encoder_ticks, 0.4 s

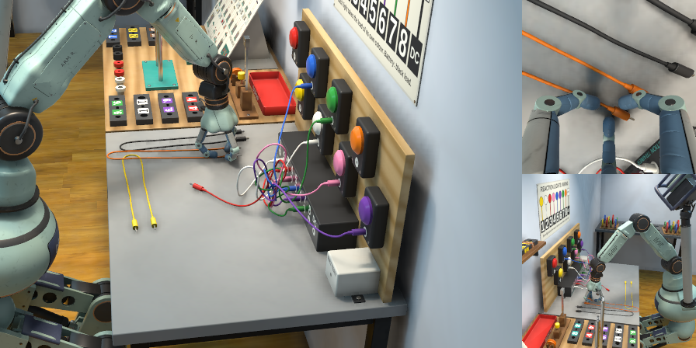R joints -24 27 103 -15 34 41, 463 197 5, 12 -1 -99, 99 -9 12, 30, tips 0 -22 132, 20 11 133, -20 11 133. Torso joints 105. Base. Camera 202 -1495 988, 18 84 -52, 98 -19 4
1775,2350,3223,1876,2431,2514,30,0,-22,132,20,11,133,-20,11,133,105,0,0,2048

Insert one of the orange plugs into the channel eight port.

1769,2351,3223,1870,2430,2525,30,0,-24,134,20,11,133,-20,12,133,105,0,0,2048
